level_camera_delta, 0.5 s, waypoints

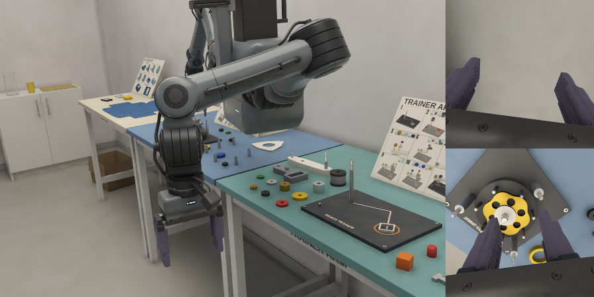R -148 472 2104, 0 100 0, 100 0 -2, 47. L -89 429 749, 0 100 0, -92 0 -39, 94. Base. Camera 601, -2 30 95, 100 7 0

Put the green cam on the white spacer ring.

R596515556500500500495 L500500500 B500500500
